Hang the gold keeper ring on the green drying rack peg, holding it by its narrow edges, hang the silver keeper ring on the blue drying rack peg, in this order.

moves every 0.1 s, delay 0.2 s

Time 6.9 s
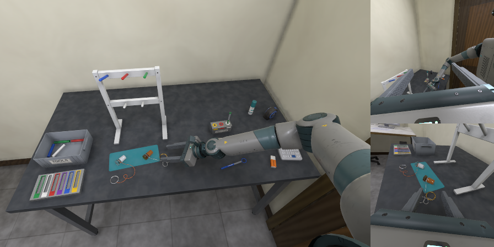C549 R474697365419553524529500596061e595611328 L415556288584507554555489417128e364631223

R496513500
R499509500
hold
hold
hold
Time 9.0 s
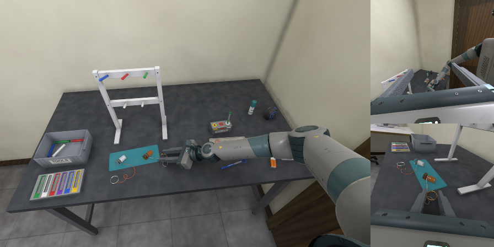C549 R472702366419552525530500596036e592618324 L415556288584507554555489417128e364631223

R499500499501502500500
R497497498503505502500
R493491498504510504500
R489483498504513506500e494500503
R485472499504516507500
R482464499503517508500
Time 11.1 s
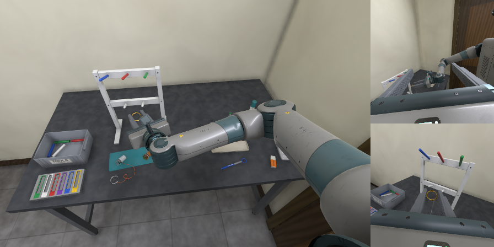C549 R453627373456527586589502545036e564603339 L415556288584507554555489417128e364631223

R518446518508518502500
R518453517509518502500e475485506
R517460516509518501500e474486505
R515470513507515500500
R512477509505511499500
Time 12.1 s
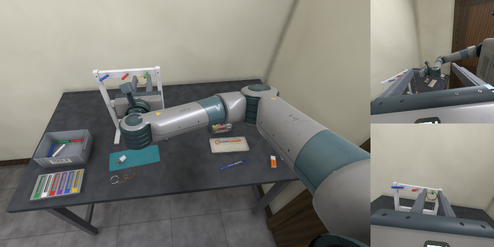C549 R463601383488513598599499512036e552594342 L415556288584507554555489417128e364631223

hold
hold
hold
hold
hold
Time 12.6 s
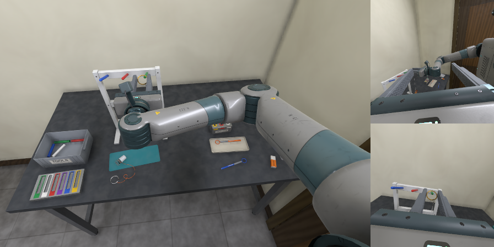C549 R463601383488513598599499512036e551594342 L415556288584507554555489417128e364631223

hold
hold
hold
hold
hold
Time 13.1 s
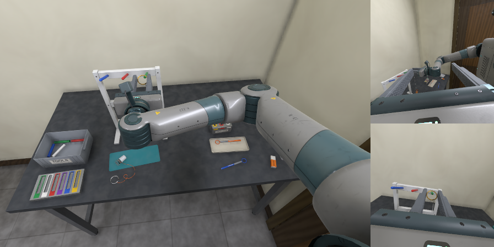C549 R463601383488513598599499512036e551594342 L415556288584507554555489417128e364631223

hold
hold
hold
hold
hold
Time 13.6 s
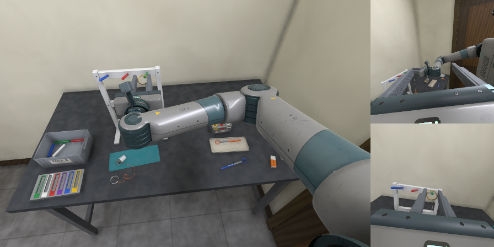C549 R463601383488513598599499512036e552594342 L415556288584507554555489417128e364631223

hold
hold
hold
hold
hold
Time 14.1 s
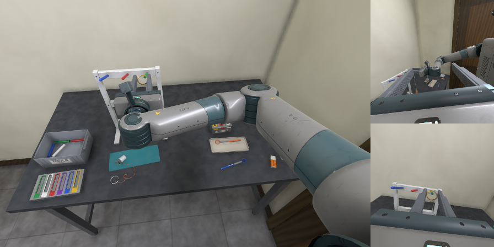C549 R463601383488513598599499512036e552594342 L415556288584507554555489417128e364631223

hold
hold
hold
hold
hold
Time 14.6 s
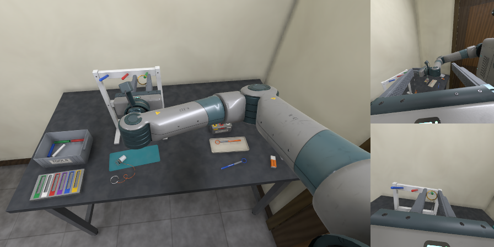C549 R463601383488513598599499512036e552594342 L415556288584507554555489417128e364631223

hold
R502500501
R502501505
R503504511501500501500
R502506517
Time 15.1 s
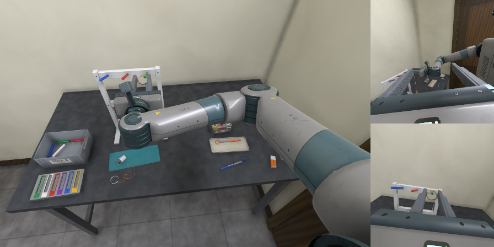C549 R463601384488513598599499512036e552594342 L415556288584507554555489417128e364631223

R501509522
R500511525
R499512527
R499512528
R499513528
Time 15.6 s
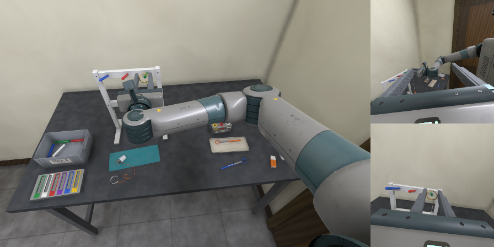C549 R462604391488512599599500512036e554595342 L415556288584507555555489417128e364631223

R499513527
R499513525
R499512522
R499510517
R499507512
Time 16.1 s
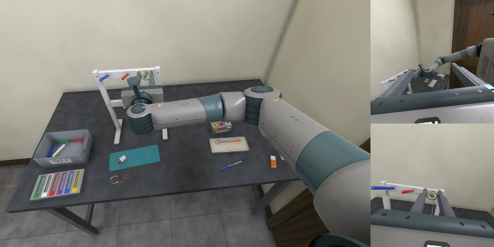C549 R461610404488512599599500512036e554596342 L415556288584507555555489417128e364631223

hold
hold
hold
hold
hold
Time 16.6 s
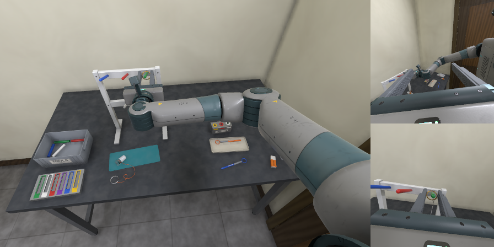C549 R461612407488512599599500512036e554597341 L415556288584507554555489417128e364631223

R502499499500500501523
hold
hold
hold
hold
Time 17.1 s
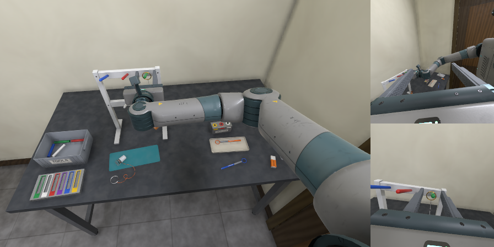C549 R461612407488512599599501512059e554597341 L415556288584507554555489417128e364631223

hold
hold
hold
hold
hold
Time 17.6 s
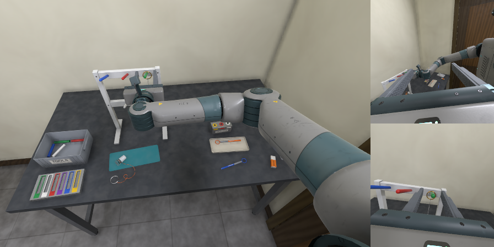C549 R461612407488512599599501512059e554597341 L415556288584507554555489417128e364631223

hold
hold
hold
hold
hold
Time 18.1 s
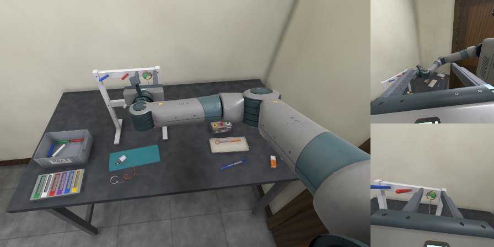C549 R461612407488512599599501512059e554597341 L415556288584507554555489417128e364631223

hold
hold
hold
hold
hold
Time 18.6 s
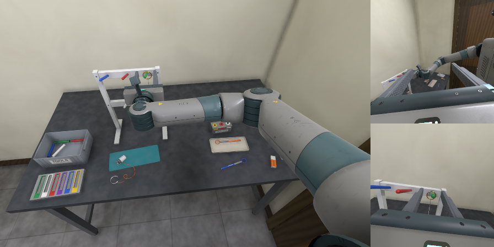C549 R461612407488512599599501512059e554597341 L415556288584507554555489417128e364631223

hold
hold
hold
hold
hold
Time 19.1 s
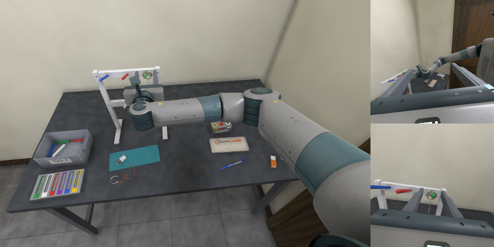C549 R461612407488512599599501512059e554597341 L415556288584507554555489417128e364631223

hold
hold
hold
hold
hold
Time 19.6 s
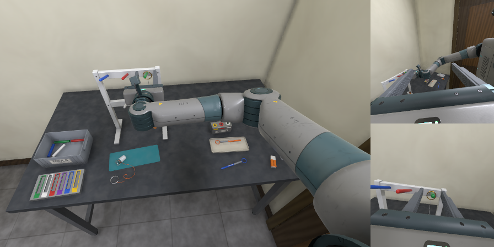C549 R461612407488512599599501512059e554597341 L415556288584507554555489417128e364631223

hold
hold
R502501492500500500496
R502504482
R500511466500498499500
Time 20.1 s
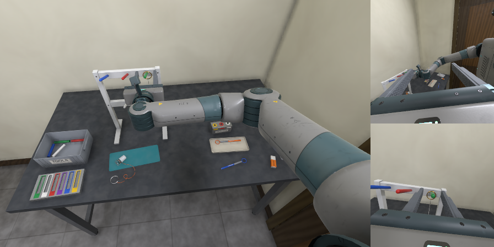C549 R461612407488512599599501512055e554597341 L415556288584507554555489417128e364631223

R497519451499496499500e499514494
R492528441497493498500
R486534437496490498500
R480538437494487497500
R477543438493484496500
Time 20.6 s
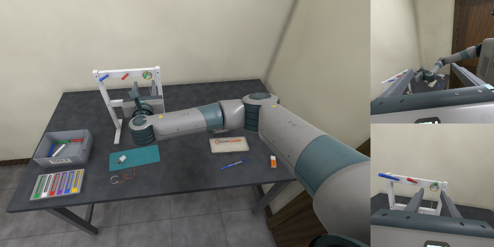C549 R459621389482514597598499519055e554603339 L415556288584507554555489417128e364631223

R473545440491482495500
R472548442491480494500
R469550444490479494500
R469553445490478493500
R468554448489478493500e496509494
